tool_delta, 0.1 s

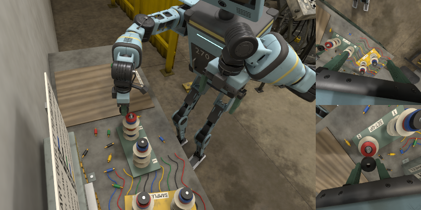R -81 737 637, 0 100 0, 7 0 -100, 41. L 231 497 493, 0 100 0, 69 0 -72, 110. Base. Camera 1755, 6 74 67, 100 -9 0

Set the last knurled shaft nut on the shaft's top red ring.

R503505498500500499490 L500499500 B500500500
